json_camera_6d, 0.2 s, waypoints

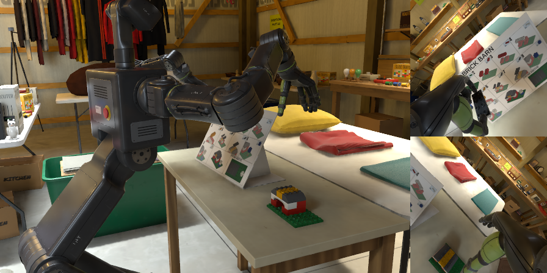R 267 -79 1096, 3 97 23, 82 -16 55, 96, tips 15 -12 123, 21 106 124, 4 106 125, -13 107 122, -28 104 102. L -17 -123 1539, 3 97 24, -94 10 -32, 36, tips 15 -12 113, 15 -80 111, 6 -44 64, -10 -43 56, -22 -41 51. Base. Camera 496, -3 -97 -23
{"right": {"position": [0.267, -0.079, 1.096], "rotation": [-0.575, -0.173, 0.800, 0.818, -0.155, 0.554], "gripper": 0.096, "thumb": [0.015, -0.012, 0.123], "index": [0.021, 0.106, 0.124], "middle": [0.004, 0.106, 0.125], "ring": [-0.013, 0.107, 0.122], "little": [-0.028, 0.104, 0.102]}, "left": {"position": [-0.017, -0.123, 1.539], "rotation": [0.340, 0.213, -0.916, -0.940, 0.104, -0.325], "gripper": 0.036, "thumb": [0.015, -0.012, 0.113], "index": [0.015, -0.080, 0.111], "middle": [0.006, -0.044, 0.064], "ring": [-0.010, -0.043, 0.056], "little": [-0.022, -0.041, 0.051]}, "base": [0.000, 0.000, 0.000]}

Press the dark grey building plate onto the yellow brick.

{"right": {"position": [0.268, -0.078, 1.096], "rotation": [-0.575, -0.173, 0.800, 0.818, -0.155, 0.554], "gripper": 0.096, "thumb": [0.015, -0.012, 0.123], "index": [0.021, 0.106, 0.124], "middle": [0.004, 0.106, 0.125], "ring": [-0.013, 0.107, 0.122], "little": [-0.028, 0.104, 0.102]}, "left": {"position": [0.008, -0.120, 1.481], "rotation": [0.568, 0.177, -0.804, -0.823, 0.154, -0.547], "gripper": 0.021, "thumb": [0.015, -0.027, 0.110], "index": [0.017, -0.066, 0.107], "middle": [0.006, -0.044, 0.064], "ring": [-0.011, -0.043, 0.056], "little": [-0.021, -0.041, 0.051]}, "base": [0.000, 0.000, 0.000]}
